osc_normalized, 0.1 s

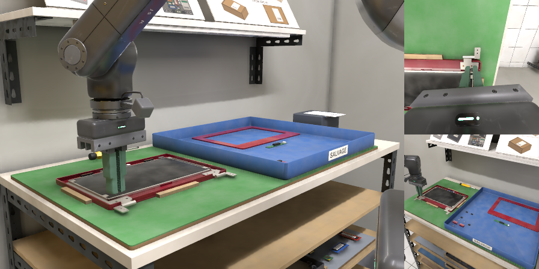R 591 10 845, 0 0 -100, 24 97 0, 6. Base. Camera 179 532 1064, 42 -89 -20, -91 -42 0

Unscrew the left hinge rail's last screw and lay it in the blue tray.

[0.000, 0.000, 0.000, 0.000, 0.000, 0.000, 1.00, 0.000, 0.000, 0.000]
